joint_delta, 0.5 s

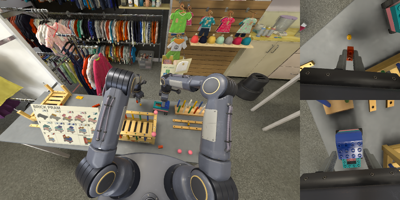R joints -11 57 10 73 -32 60 -47, 560 -52 121, 0 0 -100, -99 12 0, 67. L joints -25 60 -36 76 14 52 135, 573 159 97, -1 0 -100, -66 -75 0, 15. Torso joints 541. Base. Camera 50 8 768, 62 6 -78, 10 -100 0

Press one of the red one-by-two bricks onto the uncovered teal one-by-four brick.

R524438504546506509477461 L444471546508441526370492 B500500500
